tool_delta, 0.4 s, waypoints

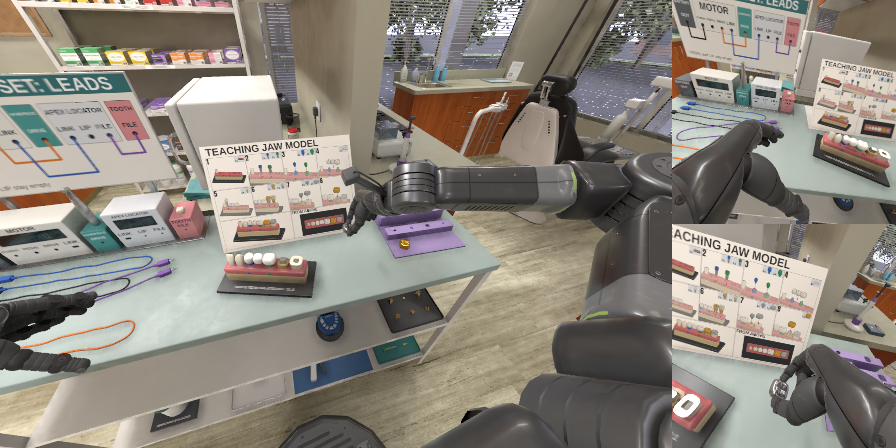R 40 374 415, -38 93 -1, -2 0 100, 13, tips 15 28 124, 15 66 125, 7 45 63, -11 42 56, -22 42 51. L -371 340 145, 57 71 41, 58 0 -81, 96, tips 15 12 123, 21 -106 124, 4 -106 125, -13 -107 122, -28 -104 102. Base. Head -21 39. Camera 513, 1 66 75, 100 -1 0

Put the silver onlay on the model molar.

R589457536498463507487t501510497i502490497m500500500r500500500l501499500 L500500500500500500500 B500500500
